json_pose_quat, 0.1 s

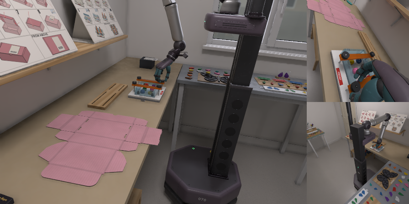R 355 11 865, 0 0 -100, 74 67 0, 34, tips 15 22 124, 24 71 125, 6 72 126, -10 40 66, -22 39 60. Base. Camera 188 1274 1294, 15 -90 -42, -98 -20 7
{"arm": {"position": [0.355, 0.011, 0.865], "rotation": [0.000, -0.404, -0.915, 0.001], "gripper": 0.034, "thumb": [0.015, 0.022, 0.124], "index": [0.024, 0.071, 0.125], "middle": [0.006, 0.072, 0.126], "ring": [-0.010, 0.040, 0.066], "little": [-0.022, 0.039, 0.060]}, "base": [0.000, 0.000, 0.000]}

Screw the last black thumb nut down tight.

{"arm": {"position": [0.356, 0.010, 0.865], "rotation": [-0.001, -0.114, -0.993, -0.003], "little": [-0.021, 0.038, 0.059]}}
